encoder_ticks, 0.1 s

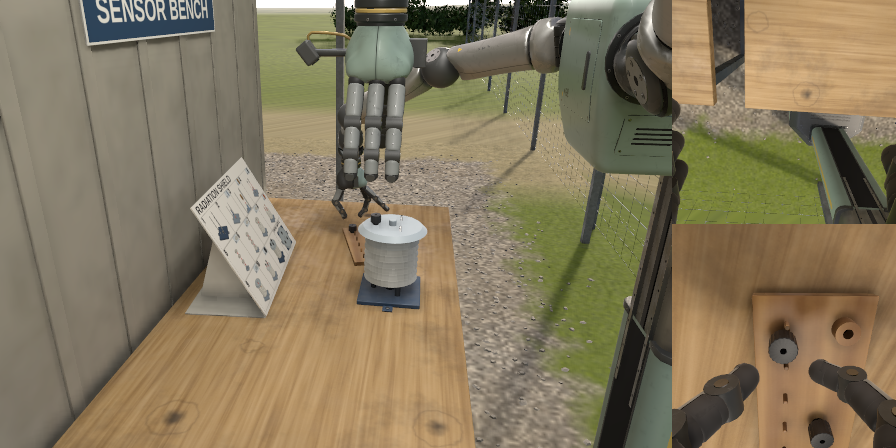R joints 79 38 -128 38 -54 28 -100, 591 -521 76, -4 0 -100, -93 -37 3, 32, tips 0 -26 145, 23 102 129, 0 24 146, -23 103 129. L joints 156 51 -140 113 -84 36 -134, 449 352 496, 0 0 -100, 0 -100 0, 126, tips 0 76 145, 23 -74 147, 0 -74 147, -23 -74 147. Torso joints 939. Base. Camera 396 996 660, 15 -91 -38, -99 -16 0
2947,2477,588,2476,1434,2366,913,32,0,-26,145,23,102,129,0,24,146,-23,103,129,3828,2630,456,3333,1095,2459,527,126,0,76,145,23,-74,147,0,-74,147,-23,-74,147,939,0,0,2048

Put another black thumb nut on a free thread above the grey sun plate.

2929,2464,584,2448,1449,2377,893,32,0,-25,145,23,102,130,0,24,146,-23,103,130,3828,2631,456,3334,1095,2459,527,126,0,76,145,23,-74,147,0,-74,147,-23,-74,147,939,0,0,2048
